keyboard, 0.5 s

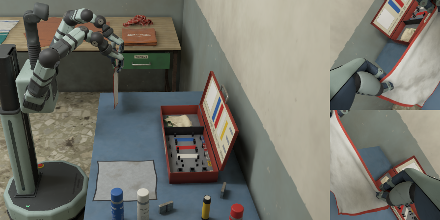R -220 857 1813, 0 100 1, 96 0 28, 0, tips 12 37 104, 19 42 105, 4 39 106, -10 38 102. L -237 855 2001, 1 100 -1, -99 1 13, 0, tips 10 -35 104, 18 -41 105, 2 -39 106, -11 -38 102. Base. Camera 1132, 1 52 86, 100 -3 0

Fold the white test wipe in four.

B 0 69 0.0
